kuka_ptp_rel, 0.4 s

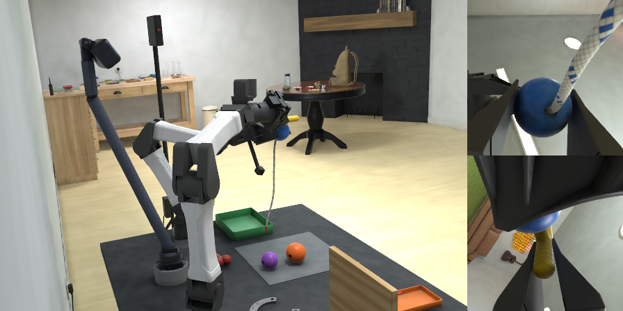R joints 54 -1 77 20 116 46, 377 58 428, 88 46 -9, -29 68 68, 17. L joints 23 -28 133 -37 67 11, 376 83 378, 63 -69 35, 75 66 -3, 59. Camera -27 -1391 704, 16 96 -24, 98 -18 -6

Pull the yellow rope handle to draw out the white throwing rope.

R: PTP_REL {A1 0.00, A2 0.06, A3 -0.07, A4 0.00, A5 0.00, A6 0.00}
R: GRIP(6.7)
L: GRIP(48.8)
